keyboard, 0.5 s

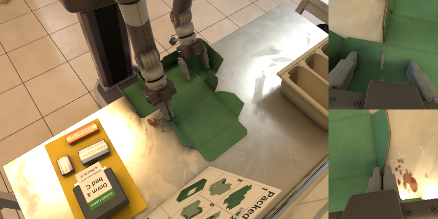R 41 728 376, 33 84 -44, -80 0 -60, 8. L 162 756 594, 36 80 -49, -81 0 -59, 93. Base. Camera 776, 3 88 48, 100 -4 0

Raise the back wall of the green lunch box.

R> a3 r4 w7 x3 L> s1
